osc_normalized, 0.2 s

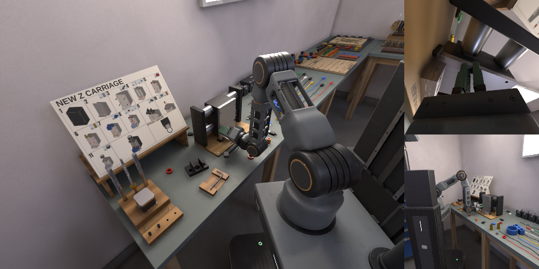R 237 -445 81, 66 -75 -1, 44 38 81, 10. Base. Camera 337 301 637, 0 -80 -61, -100 6 -8

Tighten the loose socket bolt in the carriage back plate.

[0.004, 0.001, -0.001, 0.177, -0.187, -0.001, 0.99, 0.000, 0.000, 0.000]
